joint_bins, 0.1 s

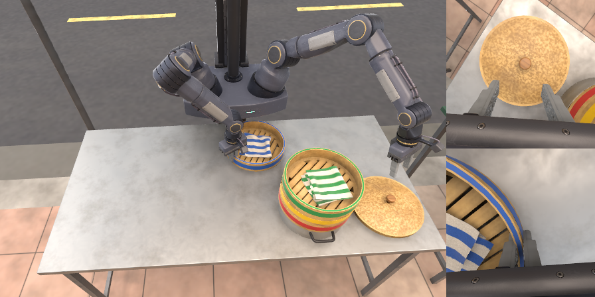R joints -6 66 21 117 96 -38 70, 337 -29 789, 0 0 -100, 50 -87 0, 7. L joints 31 42 -1 67 -22 48 7, 553 540 946, 20 13 -97, 49 -87 -2, 61. Torso joints 566. Base. Camera 1144 -93 1796, -65 2 -76, 6 100 -2

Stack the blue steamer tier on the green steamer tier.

135 126 128 124 133 128 116 0 128 128 128 128 128 128 128 141 128 128 128 128
